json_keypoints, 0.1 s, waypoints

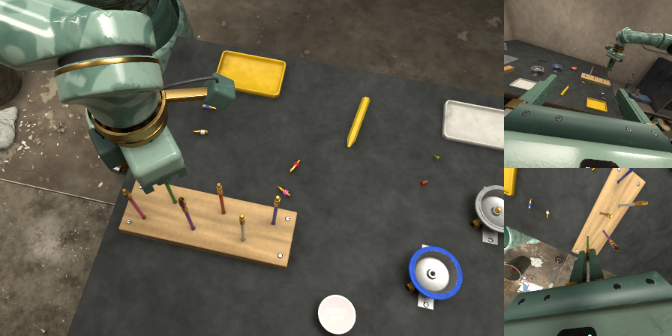R 626 -197 138, 1 0 -100, 99 -15 1, 7. L 454 257 240, 66 -74 -10, -74 -67 6, 110. Camera 861 -238 627, -32 24 -92, 60 80 0
{"right": {"points": [625.3, -197.8, 258.4, 612.9, -195.5, 138.3, 639.5, -199.5, 138.5]}, "left": {"points": [374.5, 346.6, 251.6, 405.5, 213.9, 244.0, 502.0, 300.7, 236.0]}}

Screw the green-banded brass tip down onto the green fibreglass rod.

{"right": {"points": [625.4, -198.0, 258.8, 613.7, -197.1, 138.7, 638.9, -198.1, 138.9]}, "left": {"points": [374.7, 345.6, 252.4, 405.6, 213.0, 244.7, 502.2, 299.7, 236.8]}}
